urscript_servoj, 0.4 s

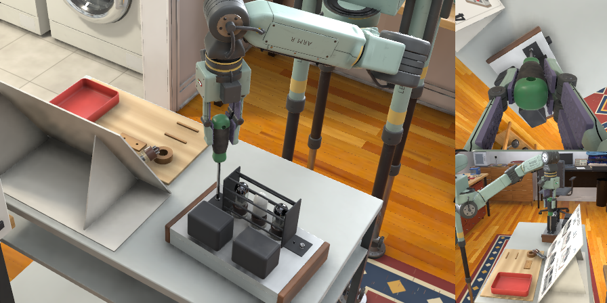R joints -39 115 72 84 66 109 78, 725 -76 223, 0 0 -100, -75 66 0, 31. Torso joints 608. Base. Camera 1631 356 1037, -69 -32 -65, -45 89 4
servoj([-0.6748, 2.0092, 1.2597, 1.4639, 1.1463, 1.8956, 1.3667])
rq_move(189)
set_torso([0.608])
set_base([0.000, 0.000, 0.0000])

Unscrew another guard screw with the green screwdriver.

servoj([-0.6898, 2.0782, 1.3406, 1.4527, 1.0783, 1.8270, 0.4448])
rq_move(215)
set_base([0.000, 0.000, -0.0001])
